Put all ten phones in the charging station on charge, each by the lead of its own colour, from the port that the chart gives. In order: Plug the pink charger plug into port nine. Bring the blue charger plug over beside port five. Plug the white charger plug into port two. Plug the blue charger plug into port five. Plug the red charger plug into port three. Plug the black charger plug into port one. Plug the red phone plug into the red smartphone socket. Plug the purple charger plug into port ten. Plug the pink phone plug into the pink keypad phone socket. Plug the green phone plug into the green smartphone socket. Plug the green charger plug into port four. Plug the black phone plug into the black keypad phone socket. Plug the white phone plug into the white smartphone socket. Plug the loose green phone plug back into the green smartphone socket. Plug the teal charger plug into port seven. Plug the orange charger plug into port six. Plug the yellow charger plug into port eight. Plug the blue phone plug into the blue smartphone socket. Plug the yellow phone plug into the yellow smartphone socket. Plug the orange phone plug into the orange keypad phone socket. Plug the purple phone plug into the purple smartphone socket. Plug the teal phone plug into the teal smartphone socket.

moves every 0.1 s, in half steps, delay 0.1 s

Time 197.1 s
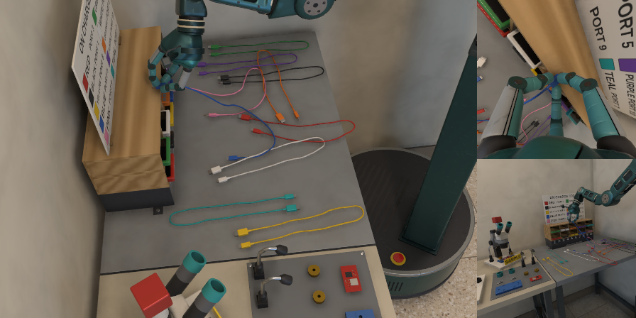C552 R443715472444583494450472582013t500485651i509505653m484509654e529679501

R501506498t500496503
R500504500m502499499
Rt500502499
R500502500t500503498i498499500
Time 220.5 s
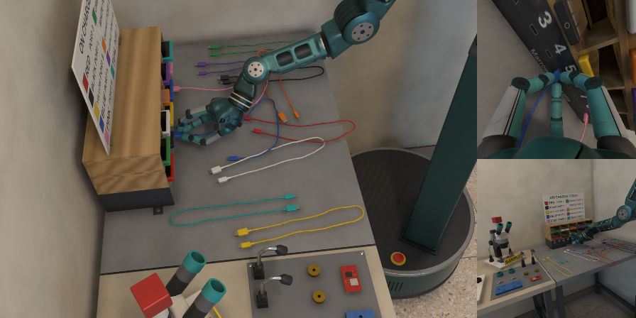C552 R450759473409540491472454584011t500487653i514508652m489506652e557702505

R481494501
hold
Rt500502499m500500501
Rm500500502
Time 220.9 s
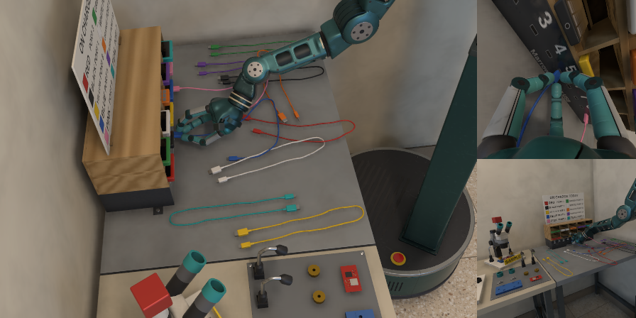C552 R450759473409540491471454584011t500487653i514508652m489506652e556702505

Rt500503499
Rt500504500m502499502
Rm504497499
Rt500505500m506496497
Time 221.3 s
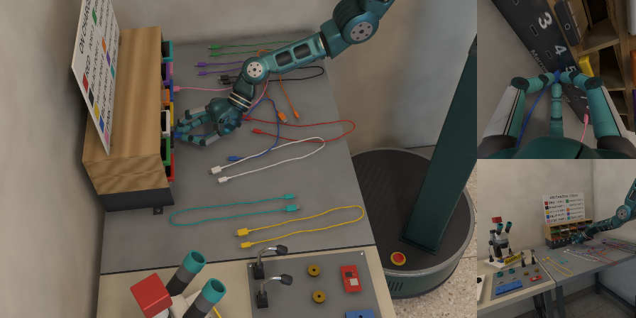C552 R450759472409540491471454584012t500488653i514508652m487507655e556702505

hold
hold
R486494504
R490496506
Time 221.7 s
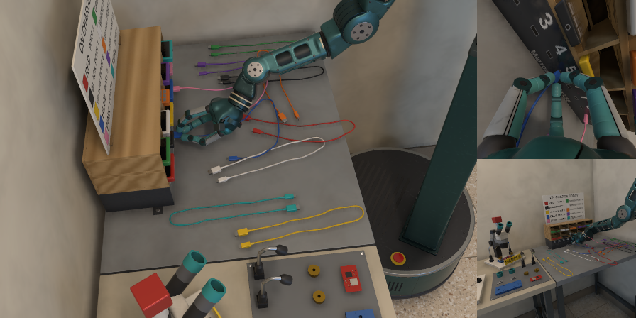C552 R450759472409540491471454584011t500488654i514508652m488507654e557702505

R492498506
R494498507
R496496507
hold
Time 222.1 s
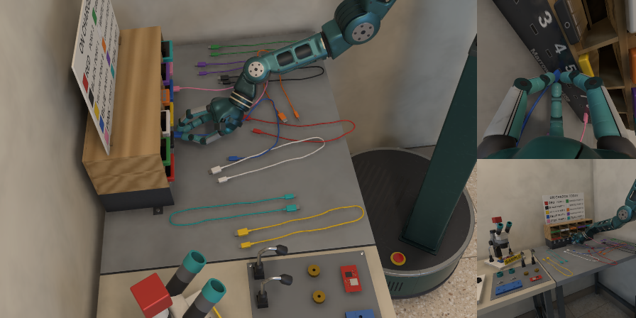C552 R451759473409539491472454584009t500489654i514508652m489506654e558702505

Rt500499498m500500498
Rt500498497m500500497
Rt500498496
hold
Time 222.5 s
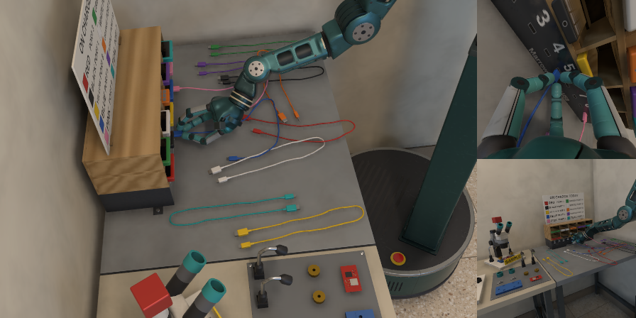C552 R450758474408539491472454584011t500487651i514508652m489506651e558702505

Rt500501500
Rt500502503m501499501
hold
Rm500500502
Rt500501501m501500502
